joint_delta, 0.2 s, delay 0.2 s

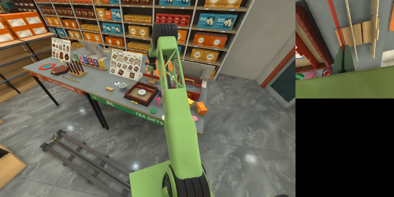R joints 9 53 76 -1 51 -57, 1016 -162 87, 1 -1 -100, 74 -67 1, 3. Torso joints 619. Base. Head -16 43. Camera 19 172 745, 70 -20 -69, -28 -96 0

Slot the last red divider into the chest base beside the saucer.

R464443631494432546497 B500500500
